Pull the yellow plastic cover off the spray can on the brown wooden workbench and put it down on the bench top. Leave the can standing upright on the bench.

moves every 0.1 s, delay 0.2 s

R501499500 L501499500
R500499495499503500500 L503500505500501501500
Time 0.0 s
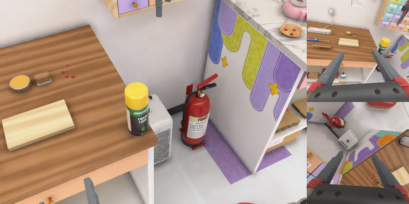C549 R508640469500600500468500405080e556568456 L460635312469533589588474540080e530616263

R498499488497508499500 L506503513499503502500
R495500476494515497500 L511509525498506503500
R493501465492523495500 L516514538498510504500
R491502456490528494500 L519520548497513504500
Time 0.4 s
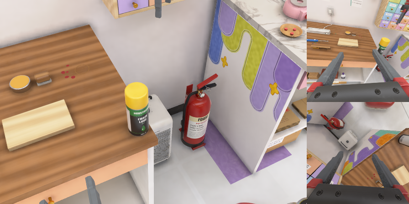C549 R507640466501600497461498408080e554568456 L461636315470533590589476538080e530617266

R490501453489532494500 L521521554497514505500e495509537
R488500451488532494500e482502491 L522522556497514506500e497504525
R489500451488533494500e484500492 L523521555497514506500e496509542
R489500451488532493500e487500492 L524522555496515506500e492513550
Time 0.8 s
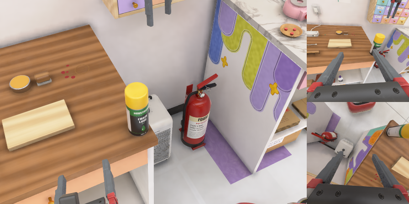C549 R503641452505599485433492427080e549570453 L467644331482534592595482525080e528620277

R488499450488533494500 L523522555496515506500e490521562
R486500451488532494500 L523524557496515506500e492519556
R486500451488533494500 L523523557496515506500e493515549
R487500451488532494500 L523523556496515506500e495512542
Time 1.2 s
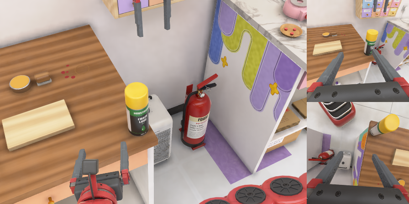C549 R499641436504595470410490458080e546571450 L474651349495537593599490510080e526625295

R488500451488533494500 L522522555497514506500e495511537
R488500454488532494500e503514491 L521522551497513506500e496506530
R488500457489530494500e505517490 L519520547497512505500e497503525
R489499463491525496500 L516515537497510504500
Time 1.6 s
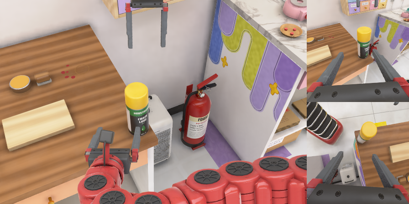C549 R494642420497591458400494494080e546573447 L481659368507541591600496494080e525629308

R492499472493519497500e505519492 L513511527498508503500e496499509
R495499482495512499500 L508506516e497501506
L505502508e498501503
hold
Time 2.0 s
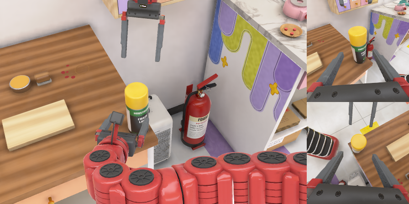C549 R491642409491587451402500518080e547578444 L485664378515543589599500483080e524629313

hold
hold
hold
hold
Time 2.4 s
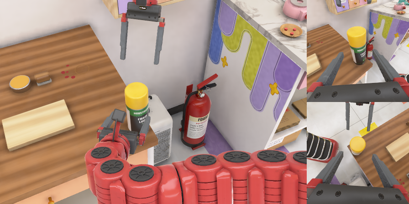C549 R491642409489586451402500520080e548579444 L485664379515543589599500483080e524629314

R502498499 L502498499
L502497499
R503498499
hold
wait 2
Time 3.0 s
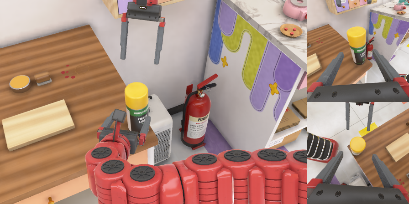C549 R491642409489586451402500520080e548579444 L485664379515543589599500483080e524629315

R500505495 L503506507
R499513490 L504514515
R497525483 L506525526
R496533478500501500500e491521485 L507531533499500501500e499507503
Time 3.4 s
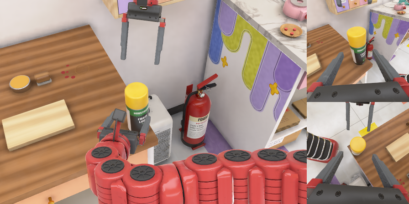C549 R491643407489586451402500520080e548580443 L486665381515543589599500483080e524630315

R495538476e491524482 L509537538e494511506
R496539475e490524482 L508537538499500501500e491512508
R497534478 L507534534
R497529482 L505529530
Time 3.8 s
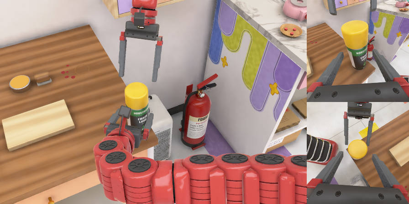C549 R489655400490586450402501521080e545587438 L488677393516543589598500482080e523633317

R498522486 L504523523
R499517489 L504517518
R500510493 L502510511
hold
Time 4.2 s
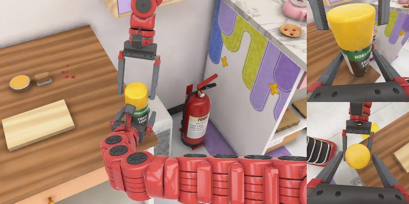C549 R488664395489586450402500521080e543591434 L489686401516544589598500482080e521637320

hold
hold
hold
hold
L502499499
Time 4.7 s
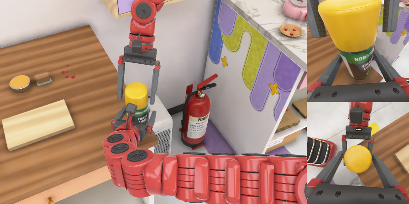C549 R488665394489586451402500521080e543591433 L489687403515544588598500483080e520638321

L503499499
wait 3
R501499500500500500460 L502499500500500500460
R501499500500500500460 L502499500500500500460
R502499500500500500460 L502498500500500500460
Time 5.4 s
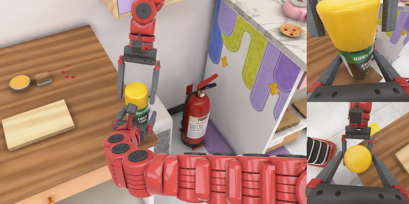C549 R488665394489586451402500521080e543591433 L489687403515544588599500483080e521638321

R502498500500500500460 L502498499500500500460
R501498500500500500460 L503498499500500500490
R501498500500500500490 L502498499500500500490
R500497500500500500490 L502498499500500500490
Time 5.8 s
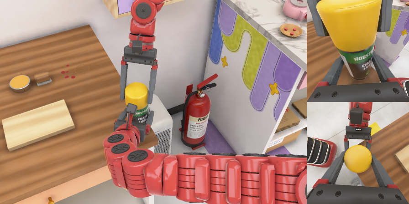C549 R488665394490586450402500521065e543591433 L489687403515544588599500483065e521638321

R501493500500500500490
R501487500
R501480500
R502475497500499501500e502497499 Le499500500
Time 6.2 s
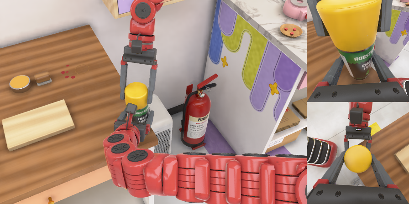C549 R488665394490586451402501521065e543591433 L489687403516544588599500483065e521637321

R502475497e503514494
R501477499500500500500e502520491
R501479502e499517492
R502485502
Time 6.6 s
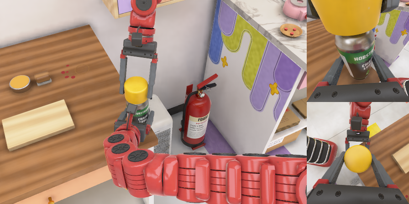C549 R488657393490586451402499520065e545592432 L490687403515544588599500483065e521638321

hold
hold
hold
R497499503500504500500 L502498500500500500515
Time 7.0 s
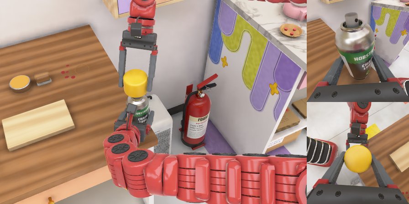C549 R488653394490586451402500521065e545594431 L490687403515544588599500483065e521638321

R493499507500508500500
R486500513500515500500e500508500
R481500517500520501500e502510499
R478501520500523501500e502514496
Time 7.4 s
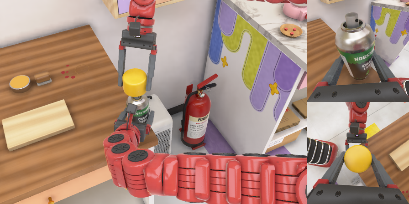C549 R486653395488586451403501526065e545594431 L490687403515544588599500483079e521638322

R477501521500525501500e500517491 L501498497
R477501522500525501500e498521485 L500494490
R476501522500526501500e493524479 L498489480
R477502523500525500500e491523480 L496482467e504495483
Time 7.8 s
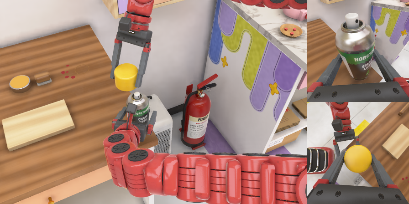C549 R479653402476586456413501549065e545599429 L490687403515544588599500483080e521638321

R478503523501525500500e491517485 L495476458e504493480
R478503524501525500500 L494469451
R478503524501526500500 L492463449
R478507524501526501500 L494462452
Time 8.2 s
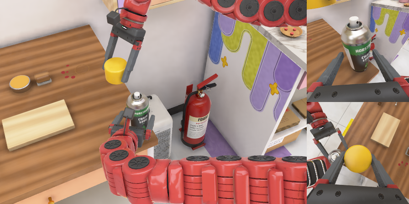C549 R471654409464586464430501571065e543605424 L487681392515544588599500484080e523636316

R478514523501525501500 L494463457
R480531521501522501500 L496470467
R485548516501517501500 L496478476
R491562511 L500487487
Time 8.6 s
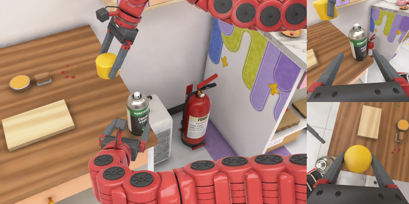C549 R463657417456587476453501588065e541608423 L485670376514545588599500484080e524633312

R497567505500505501500e502529507
R501566502500502501500e501524511
R503563500
R503552500 L501498500
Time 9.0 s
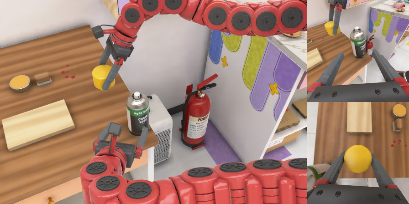C549 R460677420454587481464501593065e541617424 L484666371515544588599500483080e523631309

R502539500
R502526501
R502518500
R502509500
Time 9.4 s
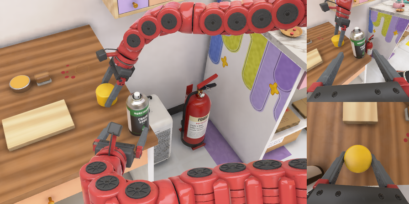C549 R460694420453586481464501593065e540621427 L484666371516544588599500483080e522631308

hold
hold
hold
hold
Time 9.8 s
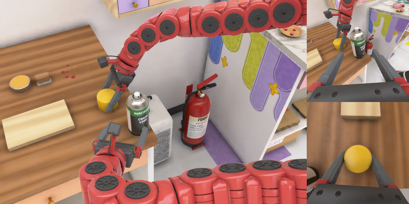C549 R460698420453586482464500593065e539621427 L484666371515544588599500483080e522631308

hold
R503499500
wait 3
R502499499500500500515
hold
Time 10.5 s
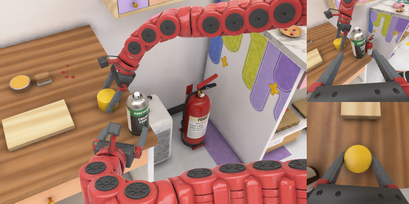C549 R460698420453586482464500593065e540622427 L484666371515544588599500483080e522631308

hold
hold
R503497500
R506491501
R511484503e511498502
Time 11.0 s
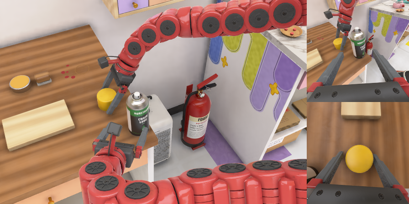C549 R460698420453586482464500593080e540622427 L484666371515544588599500483080e522631308

R517472505e518499498
R521462508e521496494
R524452511e520494486
R524450513e515490484
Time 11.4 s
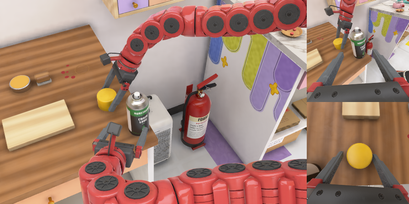C549 R463693421453586482464500593080e545622426 L484666371516544588599500483080e522631308

R524452515e506492482
R521457515e500493486
R516466512e497494492
R511476507e497494497
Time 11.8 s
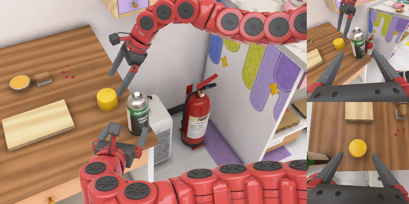C549 R471677426452586482465500594080e550620418 L484666371516544588599500483080e522631308

R507486503e496496501 L502499500
Re497498502
R502497500
R501499500 L501499500
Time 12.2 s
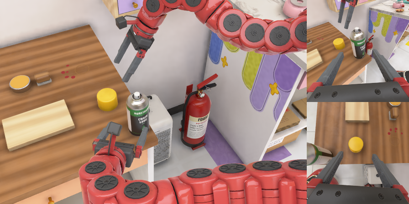C549 R474669429452586481464501593080e549619417 L484666372516544588598500483080e522631308

hold
hold
hold
hold
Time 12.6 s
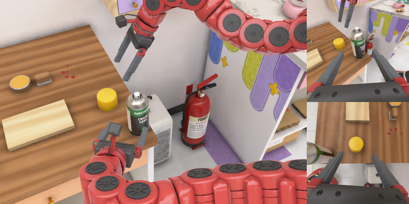C549 R474669429453586482464500593080e549619417 L484666371515544588599500483080e522631308

R500499500
hold
hold
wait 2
R501498500
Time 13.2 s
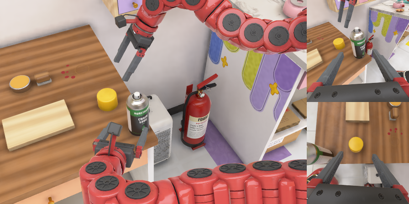C549 R474669429453586482464500593080e549619417 L484666371515544588599500483080e522631308

hold
hold
hold
hold
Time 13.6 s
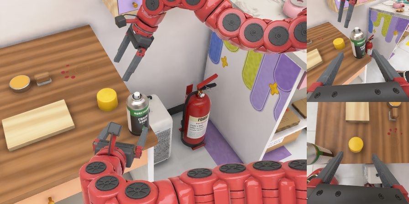C549 R474669429453586482464500593080e549619417 L484666371515544588599500483080e522631308

hold
hold
hold
hold
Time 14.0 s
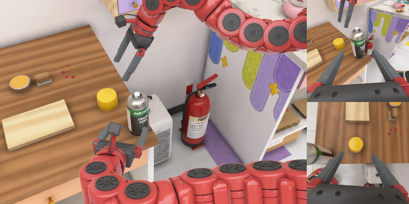C549 R474669429453586482464500593080e549619417 L484666371515544588599500483080e522631308

done
